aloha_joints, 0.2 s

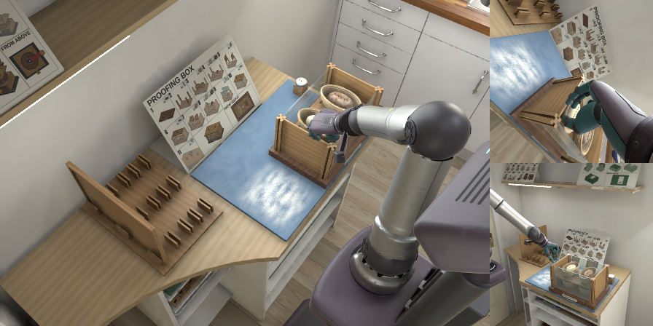R joints 51 10 10 126 -116 -17 56, 398 -243 235, 4 -39 -92, 96 25 -7, 23, tips 15 28 124, 23 65 125, 6 66 125, -10 40 66, -22 39 60. Torso joints 813. Base. Camera 16 516 1283, 39 -42 -82, -74 -67 -1
[0.895, 0.178, 0.167, 2.206, -2.023, -0.303, 0.986, 0.23, 0.015, 0.028, 0.124, 0.023, 0.065, 0.125, 0.006, 0.066, 0.125, -0.010, 0.040, 0.066, -0.022, 0.039, 0.060, 0.813, 0.000, 0.000, 0.000]

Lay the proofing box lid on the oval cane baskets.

[0.894, 0.178, 0.167, 2.206, -2.023, -0.303, 0.986, 0.23, 0.016, 0.028, 0.124, 0.023, 0.066, 0.125, 0.006, 0.065, 0.125, -0.010, 0.040, 0.066, -0.021, 0.039, 0.060, 0.813, 0.000, 0.000, 0.000]
